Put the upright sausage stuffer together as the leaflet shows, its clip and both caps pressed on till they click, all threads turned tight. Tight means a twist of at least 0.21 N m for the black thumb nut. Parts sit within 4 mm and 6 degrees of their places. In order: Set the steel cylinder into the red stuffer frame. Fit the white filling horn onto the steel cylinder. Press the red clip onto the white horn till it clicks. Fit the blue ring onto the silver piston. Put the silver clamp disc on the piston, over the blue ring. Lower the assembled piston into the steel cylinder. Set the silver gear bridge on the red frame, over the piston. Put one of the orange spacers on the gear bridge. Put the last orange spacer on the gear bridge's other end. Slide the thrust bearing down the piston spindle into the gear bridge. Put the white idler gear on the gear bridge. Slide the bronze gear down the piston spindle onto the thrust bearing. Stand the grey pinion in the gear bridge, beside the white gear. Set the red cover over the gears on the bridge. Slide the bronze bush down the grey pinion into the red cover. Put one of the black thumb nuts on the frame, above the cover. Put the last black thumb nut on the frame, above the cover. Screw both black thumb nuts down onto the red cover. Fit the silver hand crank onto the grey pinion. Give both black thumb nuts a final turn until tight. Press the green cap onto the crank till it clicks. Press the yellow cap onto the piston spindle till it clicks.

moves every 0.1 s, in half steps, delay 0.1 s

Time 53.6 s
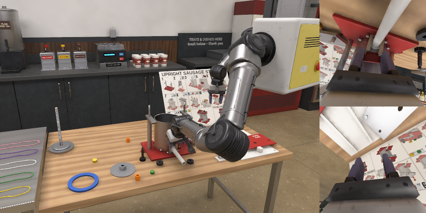C519 R584612597499600500400499504048e640520635 L518638516485581557408509463043e551583414

L498504501495500519500
L500504500496500514500
L502504499
hold
hold
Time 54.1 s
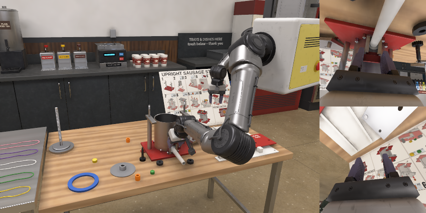C519 R584612597499600500400499504048e640520635 L518638516478581555407499463043e555586415

hold
L500500500
hold
L500502500
L500504500
L500508500
L500510500
L500514500
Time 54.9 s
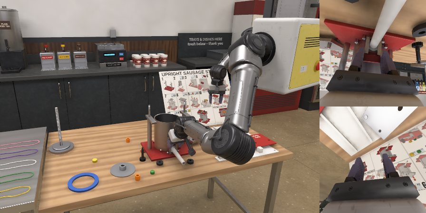C519 R584612597499600500400499504048e640520635 L518639516478581555407499463043e555586415

L502518499
L502520499
L500520500
hold
hold
L501500502500500500500
